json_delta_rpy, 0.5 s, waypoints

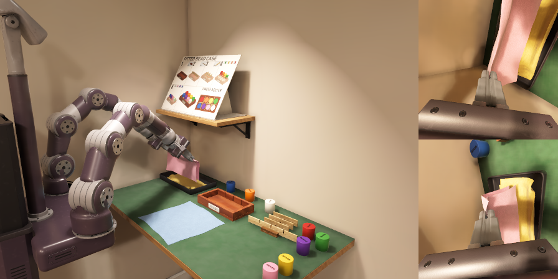R 622 67 166, 70 0 -72, -72 0 -70, 2. L 620 247 170, 71 0 -70, -70 0 -71, 2. Base. Camera -219 -1086 613, 62 75 -24, 77 -64 0

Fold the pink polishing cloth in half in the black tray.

{"right": {"position": {"x": 63.6, "y": 0.5, "z": -9.2}, "rotation": {"roll": 0.0, "pitch": -0.4, "yaw": 0.0}, "grip": 0.00}, "left": {"position": {"x": 63.2, "y": -1.1, "z": -7.4}, "rotation": {"roll": 0.0, "pitch": -0.5, "yaw": 0.0}, "grip": 0.01}, "base": {"forward": 0.0, "left": -0.2, "turn_left": 0.0}}
